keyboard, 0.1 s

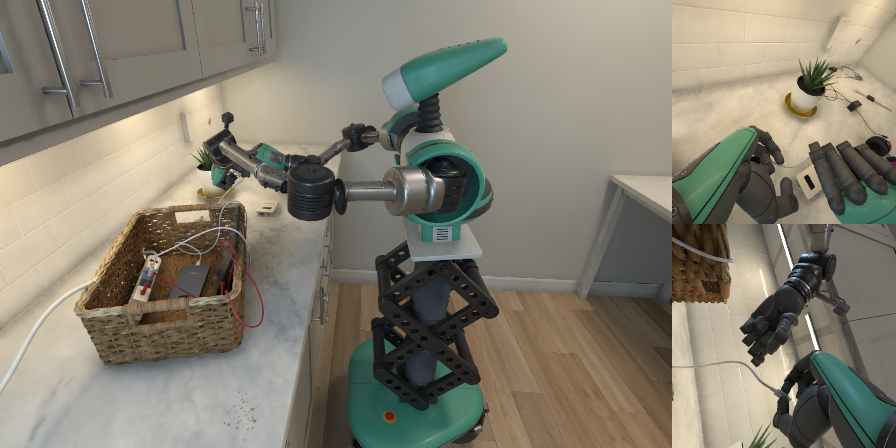R -295 398 1146, -89 30 34, -45 -69 -56, 0, tips 17 35 106, 19 53 108, 6 45 63, -10 43 56, -22 42 51. L -289 419 1085, 47 67 57, 88 -33 -34, 10, tips 17 -29 106, 18 -64 107, 6 -43 74, -10 -40 65, -21 -39 59. Base. Camera 1494, 0 47 88, 100 -1 0

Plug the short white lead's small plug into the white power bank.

-
